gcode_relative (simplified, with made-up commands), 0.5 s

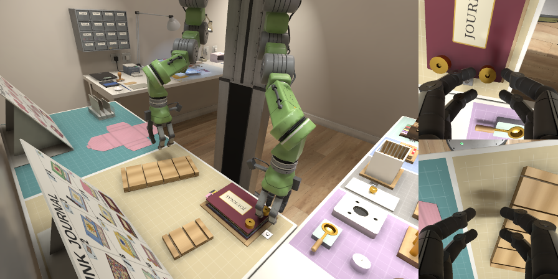R 454 -14 74, 0 0 -100, 22 98 0, 34, tips 18 -25 147, 18 25 147, -18 25 146, -18 -25 147. L 464 448 45, 0 0 -100, -100 -4 0, 35, tips 18 25 146, 18 -26 146, -18 -24 146, -18 25 146. Base. Camera 937 581 518, -69 -53 -49, -63 78 5

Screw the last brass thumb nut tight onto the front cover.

T1 G91 G1 X0.0 Y0.0 Z0.0 A0.0 B0.0 C0.0 S34.3
T2 G91 G1 X-11.9 Y-10.7 Z0.2 A0.0 B0.0 C62.2 S34.7
